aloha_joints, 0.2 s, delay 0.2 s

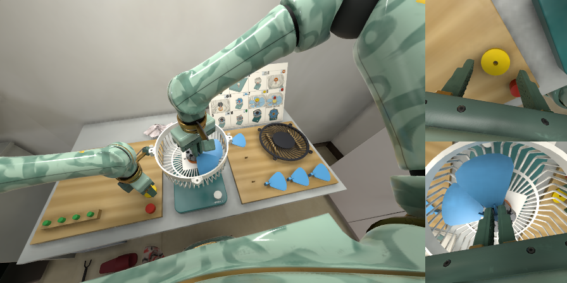R joints 122 11 -120 109 128 -70 77, 392 -24 991, -1 0 -100, -48 88 0, 8. L joints 84 45 -109 119 92 -84 56, 373 183 843, 0 0 -100, -74 -67 0, 66. Torso joints 339. Base. Camera 139 -16 1367, 59 -13 -79, -22 -98 0
[1.473, 0.782, -1.902, 2.073, 1.604, -1.461, 0.975, 0.60, 2.128, 0.191, -2.099, 1.908, 2.226, -1.225, 1.352, 0.07, 0.339, 0.000, 0.000, 0.000]

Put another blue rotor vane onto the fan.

[1.473, 0.781, -1.902, 2.073, 1.604, -1.461, 0.975, 0.60, 2.100, 0.185, -2.116, 1.908, 2.181, -1.200, 1.361, 0.00, 0.339, 0.000, 0.000, 0.000]
